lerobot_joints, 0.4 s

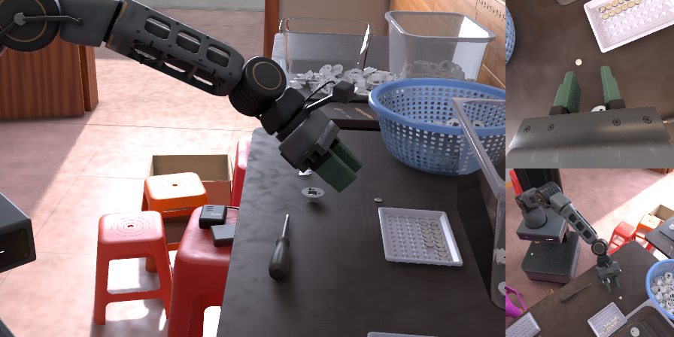R joints -55 51 64 130 -25 65, 520 554 49, 66 39 -64, 50 -87 -2, 32. Torso joints 272. Camera 1092 -147 463, -68 61 -42, 66 75 2
{"j1.pos": -55.1, "j2.pos": 51.4, "j3.pos": 64.4, "j4.pos": 129.8, "j5.pos": -24.7, "j6.pos": 64.9, "grip.pos": 34, "t1.pos": 271.6}

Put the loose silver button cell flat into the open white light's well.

{"j1.pos": -54.7, "j2.pos": 68.7, "j3.pos": 35.3, "j4.pos": 144.6, "j5.pos": -33.1, "j6.pos": 47.8, "grip.pos": 25, "t1.pos": 271.8}
